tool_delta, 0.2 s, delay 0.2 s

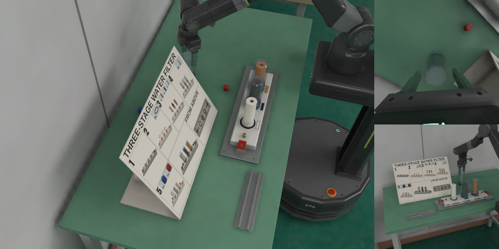R 0 1121 1207, -2 100 -1, 41 0 -91, 80. Base. Camera 1248, -1 79 61, 100 1 0

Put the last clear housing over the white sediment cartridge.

R500500519501503500460
